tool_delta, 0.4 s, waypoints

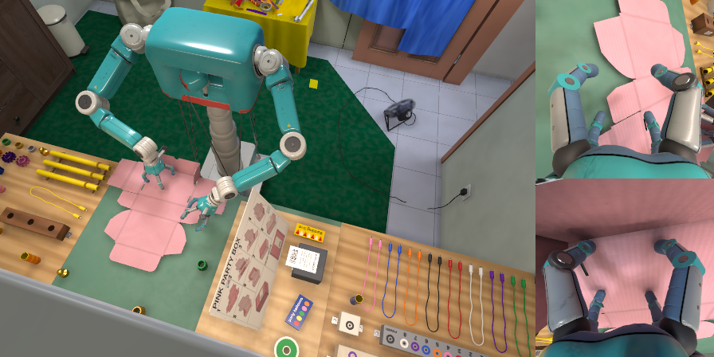R -470 1238 657, -2 100 -6, 35 -6 -93, 99, tips 0 -56 123, 57 0 122, 0 56 123, -53 0 123. L -285 1186 447, -68 67 -28, -62 -74 -26, 91, tips 0 52 123, 52 0 123, 0 -52 123, -53 0 123. Base. Camera 1253, 1 88 47, 100 -1 0

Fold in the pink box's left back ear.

R500497507488489501499t500500500i498500501m500500500r504500501 L501491510500500500501t500499500i500500500m500500500r501500500 B500500500
